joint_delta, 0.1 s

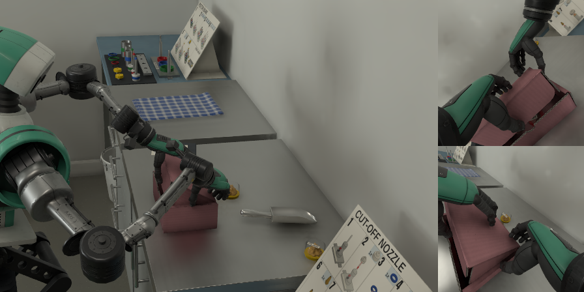R joints 35 69 -18 114 87 -61 17, 503 -237 966, -5 38 -92, 95 31 8, 60, tips 15 10 125, 21 85 125, 4 86 125, -13 85 121, -28 87 109. L joints 103 15 -91 108 47 -73 72, 474 -137 985, 21 -6 -98, -86 47 -21, 80, tips 16 2 124, 21 -93 125, 4 -92 125, -13 -93 122, -28 -93 107. Torso joints 222. Base. Camera -243 -1604 1851, 45 78 -43, 87 -49 4

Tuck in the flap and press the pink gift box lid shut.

R495502498505499501503499t501499500i500499500m500497501r500500500l500500500 L490511481537427499544483t499493501i499501501m500500500r500500500l500501500 B500500500
